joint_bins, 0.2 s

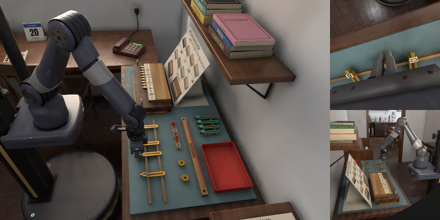R joints 29 44 96 0 41 -29, 434 -206 36, -1 0 -100, -1 100 0, 7. Torso joints 475. Base. Camera 444 -788 830, 12 72 -68, 99 -13 4

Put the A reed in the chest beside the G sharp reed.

128 120 128 128 137 128 0 128 128 128 128
